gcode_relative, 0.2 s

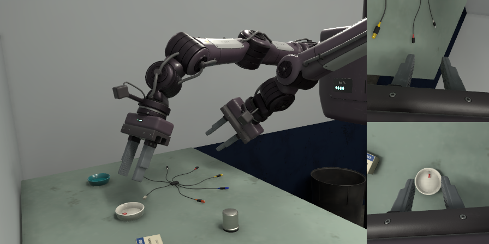R 779 -29 91, 48 13 -87, 28 -96 1, 40. L 503 -141 93, 43 -68 -60, 31 -51 80, 40. Camera 956 593 319, -43 -88 -20, -89 45 -6

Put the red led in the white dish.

T1 G91 G1 X-1.4 Y-2.1 Z0.3
